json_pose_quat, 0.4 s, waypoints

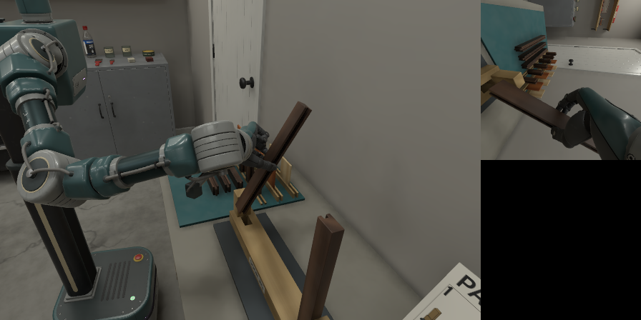R 596 -411 244, 79 17 -59, -15 98 9, 27, tips 15 26 124, 24 68 125, 7 68 125, -10 43 56, -22 42 51. Base. Camera 425 -944 571, 17 85 -51, 98 -19 1
{"arm": {"position": [0.596, -0.411, 0.244], "rotation": [0.448, -0.045, 0.890, 0.075], "gripper": 0.027, "thumb": [0.015, 0.026, 0.124], "index": [0.024, 0.068, 0.125], "middle": [0.007, 0.068, 0.125], "ring": [-0.010, 0.043, 0.056], "little": [-0.022, 0.042, 0.051]}, "base": [0.000, 0.000, 0.000]}

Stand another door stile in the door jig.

{"arm": {"position": [0.608, -0.397, 0.208], "rotation": [0.478, -0.060, 0.873, 0.079], "gripper": 0.013, "thumb": [0.017, 0.044, 0.119], "index": [0.023, 0.058, 0.123], "middle": [0.006, 0.058, 0.122], "ring": [-0.010, 0.044, 0.055], "little": [-0.021, 0.041, 0.052]}}
